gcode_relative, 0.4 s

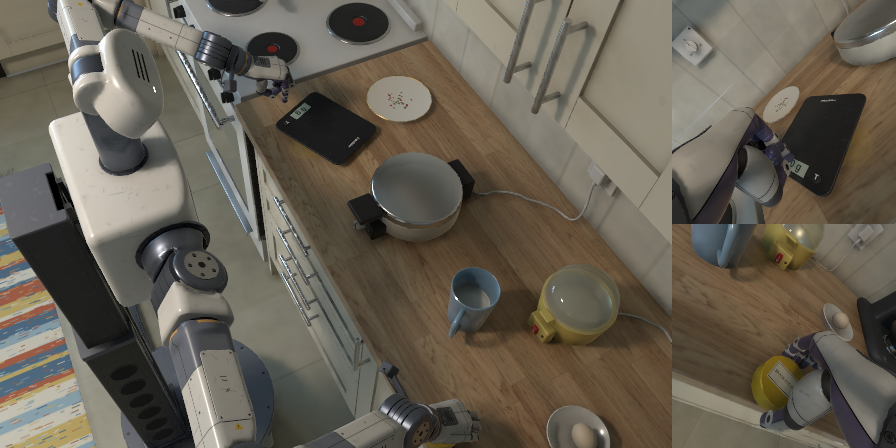R 410 -531 24, 0 0 -100, 100 -10 0, 77, tips 15 1 125, 21 93 126, 4 93 125, -12 93 122, -27 96 106. L 468 333 108, 25 -7 -97, -93 25 -26, 0, tips 21 -44 80, 17 -48 125, 6 -43 74, -10 -40 66, -22 -38 60. Base. Camera 31 -799 1291, 27 51 -82, 90 -45 1

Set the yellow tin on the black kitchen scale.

T1 G91 G1 X0.0 Y0.0 Z0.0 A0.0 B0.0 C0.0 S51.1
T1 M100 (thumb) 0.2 2.9 0.5
T1 M100 (index) -0.1 -1.8 0.0
T1 M100 (middle) 0.0 -2.8 -0.8
T1 M100 (ring) 0.0 -7.2 0.1
T1 M100 (little) -0.3 -7.2 0.8
